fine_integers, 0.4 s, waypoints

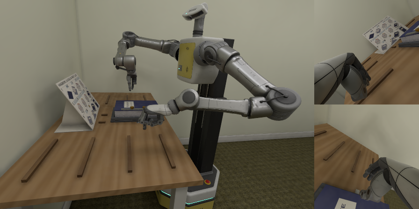R 459 -192 918, 0 0 -100, -32 -95 0, 38, tips 14 24 134, 26 78 136, 7 78 135, -11 44 71. L 469 365 863, 35 -13 -93, -87 32 -38, 0, tips 22 -47 87, 19 -52 134, 6 -47 80, -11 -43 72. Base. Camera 619 976 1180, -29 -90 -31, -95 29 6
45892,-19162,91788,31004,-5062,8,3752,1419,2397,13415,2612,7774,13564,655,7765,13539,-1084,4361,7110,46867,36529,86281,-16441,23700,-4613,0,2245,-4738,8668,1870,-5201,13430,650,-4697,8019,-1053,-4308,7154,0,0,0

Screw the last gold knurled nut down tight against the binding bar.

done
